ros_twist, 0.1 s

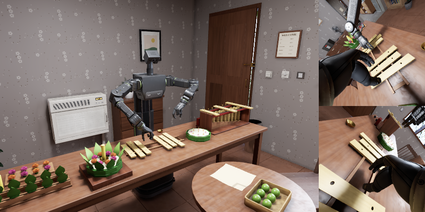R 521 -322 853, 0 0 -100, 7 100 0, 42, tips 13 12 105, 20 66 105, 5 67 106, -8 34 55, -18 33 50. L 539 -44 986, 0 0 -100, 7 100 0, 42, tips 13 -12 105, 20 -66 105, 5 -66 105, -8 -34 56, -18 -32 50. Base. Camera 1774 -1037 1488, -81 53 -25, 55 83 -1

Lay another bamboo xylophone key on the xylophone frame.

right_twist: {linear: {x: 0.000, y: 0.000, z: 0.000}, angular: {x: 0.00, y: 0.00, z: 0.00}}
right_gripper: {position: 0.042}
right_thumb: {thumb_x: 0.000, thumb_y: 0.000, thumb_z: 0.000}
right_index: {index_x: 0.000, index_y: 0.000, index_z: 0.000}
right_middle: {middle_x: 0.000, middle_y: 0.000, middle_z: 0.000}
right_ring: {ring_x: 0.000, ring_y: 0.000, ring_z: 0.000}
right_little: {little_x: 0.000, little_y: 0.000, little_z: 0.000}
left_twist: {linear: {x: 0.000, y: 0.000, z: 0.000}, angular: {x: 0.00, y: 0.00, z: 0.00}}
left_gripper: {position: 0.041}
left_thumb: {thumb_x: 0.000, thumb_y: 0.000, thumb_z: 0.000}
left_index: {index_x: 0.000, index_y: 0.000, index_z: 0.000}
left_middle: {middle_x: 0.000, middle_y: 0.000, middle_z: 0.000}
left_ring: {ring_x: 0.000, ring_y: 0.000, ring_z: 0.000}
left_little: {little_x: 0.000, little_y: 0.000, little_z: 0.000}
cmd_vel: {linear: {x: 0.000, y: -0.145}, angular: {z: -0.01}}
